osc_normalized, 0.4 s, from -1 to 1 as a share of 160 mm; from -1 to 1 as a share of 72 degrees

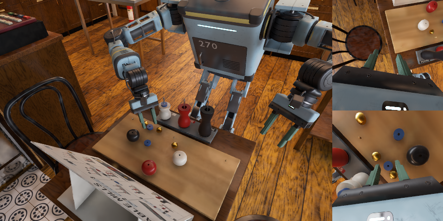R 539 -118 808, 17 30 -94, 87 -50 0, 42. L 503 337 946, 43 -21 -88, -43 -90 0, 50. Base. Camera 1007 301 1430, -61 -43 -66, -54 84 -5

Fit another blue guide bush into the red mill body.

[0.000, -0.002, -0.068, 0.000, 0.000, 0.000, 0.24, 0.000, 0.000, 0.000, 0.000, 0.000, 0.000, 0.09, 0.000, 0.000, 0.000]
